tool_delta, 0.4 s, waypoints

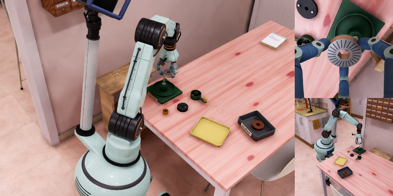R 114 1149 1469, 0 100 -1, -57 1 82, 53, tips 0 -34 146, 30 17 146, -29 17 146. Base. Camera 2056, 0 67 74, 100 0 0

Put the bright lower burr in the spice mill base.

R498536502499500500485t500511497i486492495m513493495 B500500500
